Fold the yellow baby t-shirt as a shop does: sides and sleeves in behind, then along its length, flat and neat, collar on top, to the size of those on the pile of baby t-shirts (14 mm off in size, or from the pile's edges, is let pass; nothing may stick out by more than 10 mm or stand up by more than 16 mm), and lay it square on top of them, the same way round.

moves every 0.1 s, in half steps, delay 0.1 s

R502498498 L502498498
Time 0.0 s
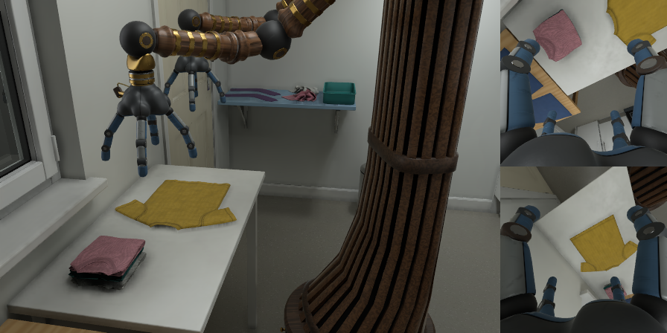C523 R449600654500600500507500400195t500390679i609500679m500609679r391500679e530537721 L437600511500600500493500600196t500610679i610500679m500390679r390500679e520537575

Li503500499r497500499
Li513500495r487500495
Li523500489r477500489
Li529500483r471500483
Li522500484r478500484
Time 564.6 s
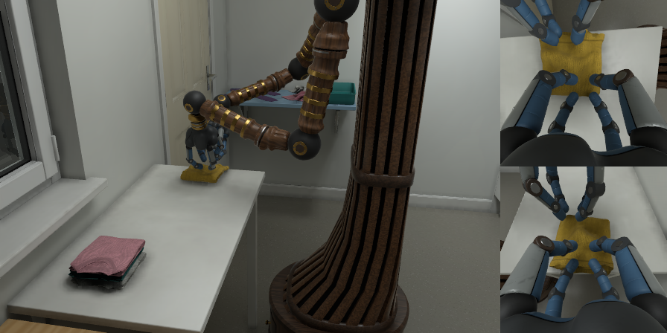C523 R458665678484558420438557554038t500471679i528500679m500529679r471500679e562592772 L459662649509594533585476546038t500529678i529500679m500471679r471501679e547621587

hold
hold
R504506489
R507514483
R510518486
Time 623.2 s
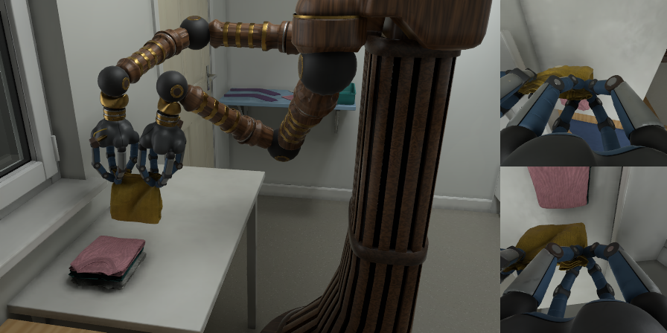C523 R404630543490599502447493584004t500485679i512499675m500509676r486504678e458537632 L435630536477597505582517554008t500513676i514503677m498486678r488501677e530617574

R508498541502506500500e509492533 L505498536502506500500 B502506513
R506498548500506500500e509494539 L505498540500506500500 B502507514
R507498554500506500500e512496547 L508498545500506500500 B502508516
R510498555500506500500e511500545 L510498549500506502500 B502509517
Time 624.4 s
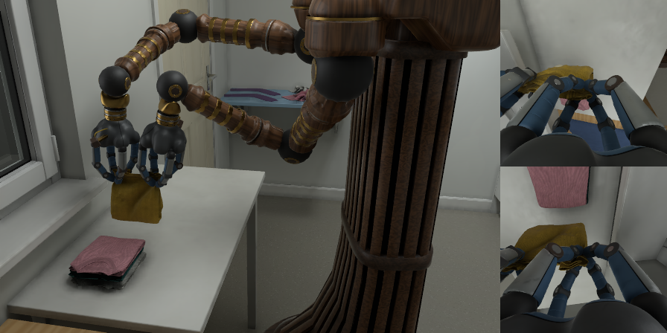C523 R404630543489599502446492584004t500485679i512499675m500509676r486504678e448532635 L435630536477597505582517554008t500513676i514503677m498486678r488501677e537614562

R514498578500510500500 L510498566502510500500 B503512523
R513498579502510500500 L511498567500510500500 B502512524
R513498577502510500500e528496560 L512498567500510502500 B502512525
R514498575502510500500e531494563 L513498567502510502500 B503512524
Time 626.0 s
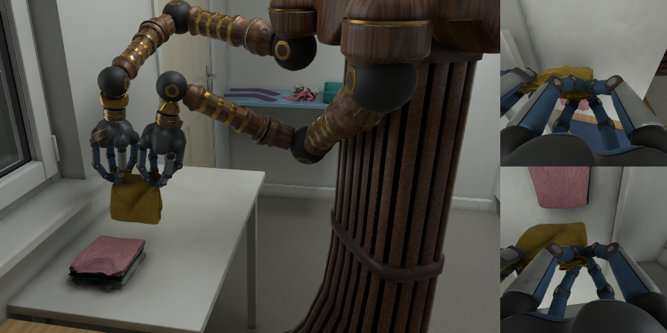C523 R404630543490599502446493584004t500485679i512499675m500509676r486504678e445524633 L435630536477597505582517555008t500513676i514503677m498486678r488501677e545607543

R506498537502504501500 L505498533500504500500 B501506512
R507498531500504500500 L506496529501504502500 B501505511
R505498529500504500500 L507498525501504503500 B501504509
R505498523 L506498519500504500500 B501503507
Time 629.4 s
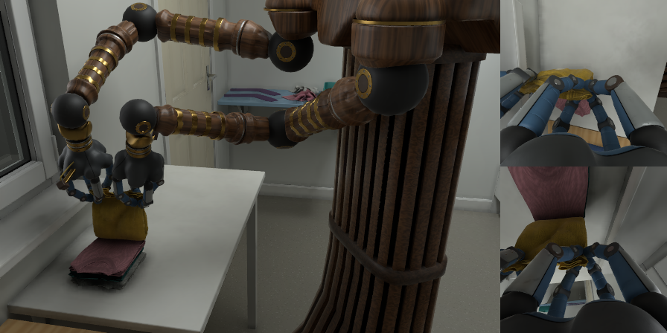C523 R395634520496594535444469577004t500486679i512499675m500509676r486504678e424525587 L426634513483591537582492557008t500513676i513503677m498486678r488501677e526593540

hold
R504498499
hold
hold
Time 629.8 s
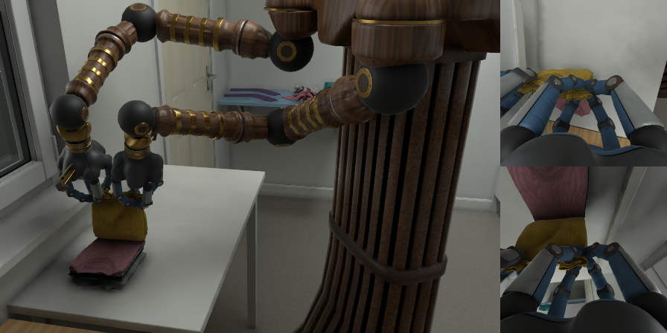C523 R395634519496593535444469577004t500486679i512499675m500509676r486504678e424525586 L426634513483591537582492557008t500513676i513503677m498486678r488501677e526592540

L503498497
R501498496 L504500495
hold
hold
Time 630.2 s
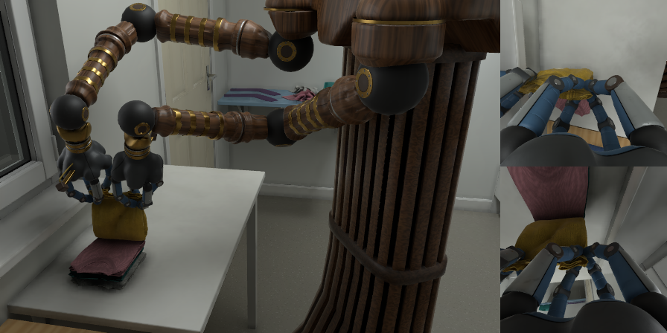C523 R395634519496593535444469577004t500485679i512499675m500509676r486504678e424525586 L426634513483591537582492557008t500513676i513503677m498486678r488501677e525593540

hold
hold
R505498504503500499500 L503498503502500501500e496488505
R506500508 L504498508e496478511
R503500510504500499500 L505498510504500499500e494472513
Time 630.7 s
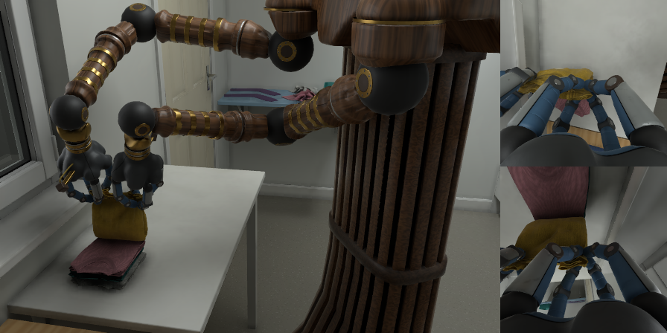C523 R395634520497593536444468576004t500486679i512499675m500509676r486504678e424525585 L426635513483591538582491557008t500513676i513503677m498486678r488501677e526592540

R503500510506500500500 L506500508507500498500e492472510
R504500506507500498500 L504500506507500498500e489474507
R506502502507500498500 L503502503507500498500e489472509
R504506501507500498500 L504506501506500500500e487474506
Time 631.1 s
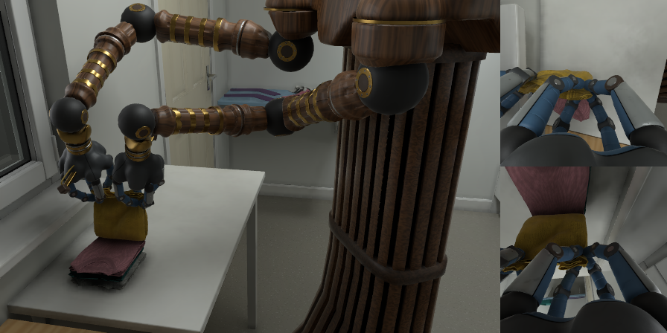C523 R396635522498592540443466575004t500486679i512499675m500509676r486504678e423525584 L427635515484589542582488556008t500513676i513503677m498486678r488501677e525586543

R502506501506500500500 L504506499506500500500e488476504
R502504494506500500500 L502504494504500499500e482474502
R501502490504500499500 L501502490503500499500e479476499
R501500485503500499500 L501500485503500499500e476478496
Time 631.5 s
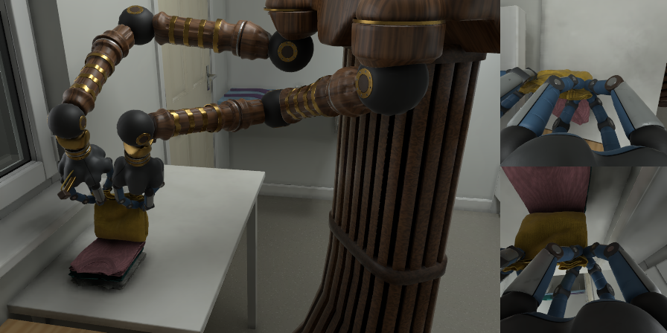C523 R396636522498590544443463573004t500486679i512499675m500509676r486504678e423527581 L427636515484587546582485556008t500513676i513503677m498486678r488501677e523580544

R499500485504500499500 L500500483503500497500e474478495
R497502484504500499500 L500502483505500498500e472486490
R498502482504500499500 L500504483504500499500e474492489
R498502480506500500500 L498502482504500499500e472490488
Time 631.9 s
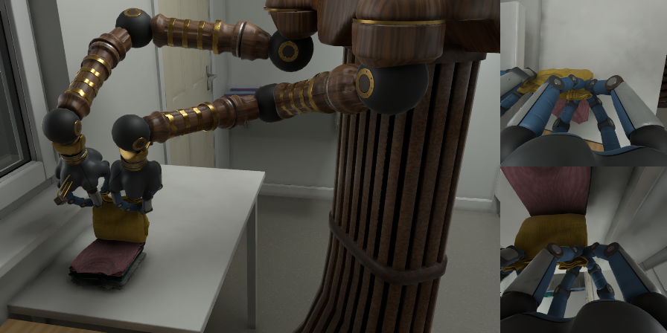C523 R395637519499589546443461573004t500486679i512499675m500509676r486504678e422528576 L426637512486586548581482555008t500513676i513504677m498486678r488501677e518576544

R498504480507500498500 L498502480507500498500e467484486
R499506478507500498500 L499504478507500498500e463480485
R497506478507500498500 L497506478507500498500e463478485
R496506480509500499500 L496506480509500499500e460476482
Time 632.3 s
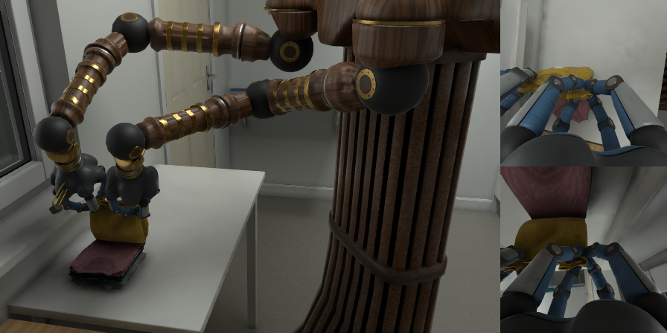C523 R394638514501586551443459571004t500486679i512499675m500509676r486504678e421531569 L425638508487584552581479554008t500513676i513504677m498486678r488501677e513573542

R496508480511500499500 L497508478509500499500e457480477
R497510478511498499500 L497510478510500497500e459482477
R496510475511498499500 L497510478511500498500e456480474
R495512477511500499500 L496512475511500498500e454484469
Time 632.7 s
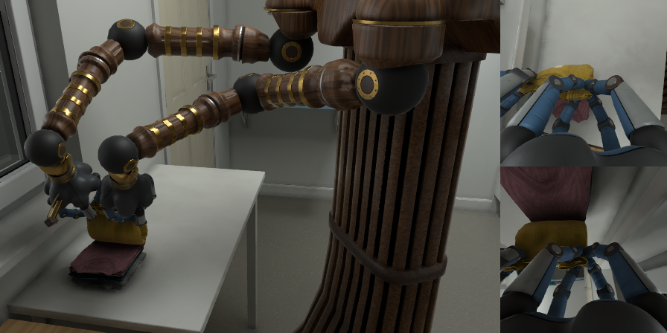C523 R393640510502582557442454567004t500486679i512499675m500509676r486504678e421534559 L424640504488580558581473553008t500513676i513504677m498486678r488501677e505568538

R496512480511500499500 L495512477511500499500e456488468
R496512480511500499500 L496514480509500499500e458486469
R496514480511500499500 L498514480510500497500e457484466
R496514480509498499500 L496514480510500497500e459492465
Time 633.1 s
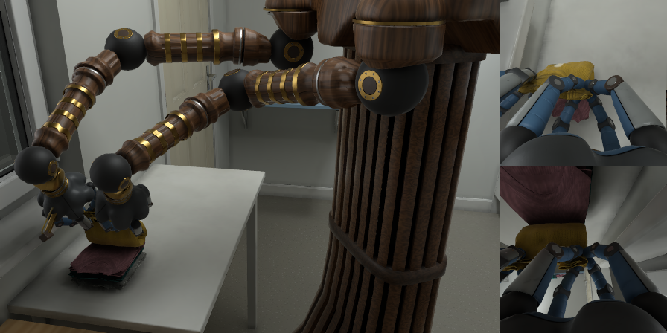C523 R391643506503577564441450564004t500486679i512499675m500509676r486504678e421539549 L422644500489575565580468550008t500513676i513504677m498486678r488501677e496564532

R498516480509498499500 L497516478509500499500e462496464
R498516480509500499500 L498516480509500499500e466502465
R498516482509500499500 L498516482509500499500
R497518484509498499500 L498518482509500499500
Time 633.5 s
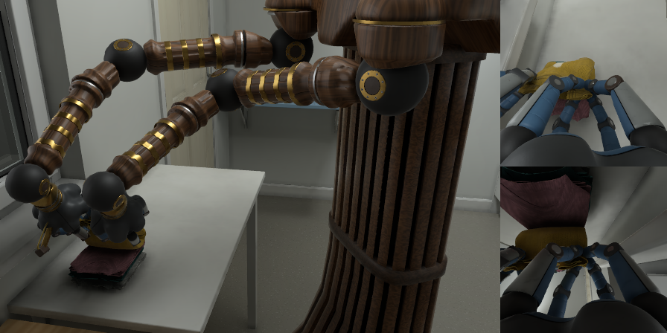C523 R390647502504573569441447560004t500486679i512499675m500509676r486504678e423545539 L421647496490571570580464548008t500513676i513504677m498486678r488501677e489562526

R497518484509498499500 L497518484509500499500
R499518485509500499500 L499518485509500499500
R498518487508500501500 L498518487509500499500
R498518489508500501500 L498518487507500498500
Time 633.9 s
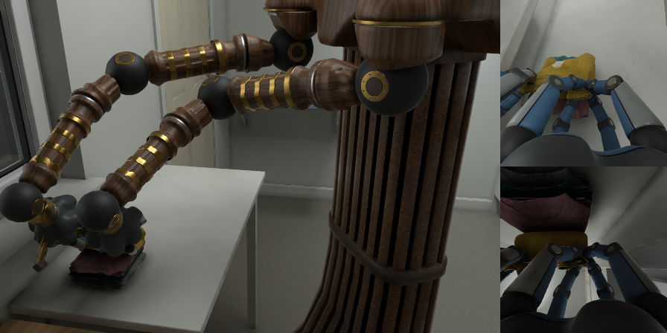C523 R389651499505568573440444556004t500486679i512499675m500509676r486504678e426552530 L420651493491566575579459545008t500513676i513504677m498486678r488501677e484566520

R499516489509498499500 L500516487507500498500
R501516490 L501516490506500500500
R501516490504500499500 L501516490504500499500
R503514492504500501500 L501516492504500499500
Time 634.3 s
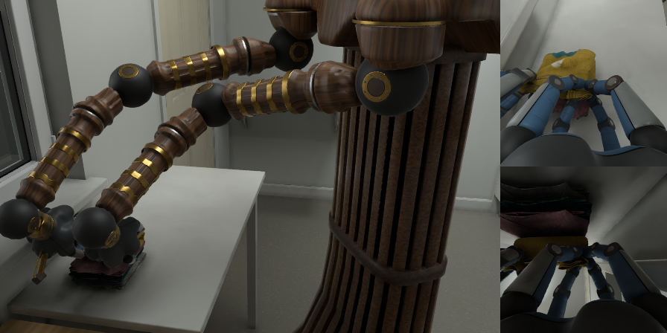C523 R388655497506564577439441553004t500486679i512499675m500509676r486504678e429558523 L420656490492562578579457543008t500513676i513504677m498486678r488501677e481569514

R502514494504498501500 L500514494e494524481
R500512494 L501514492503498499500e501532485
R502512494503500499500 L502512494e501532485
R503510497 L504510495502500501500e501530485
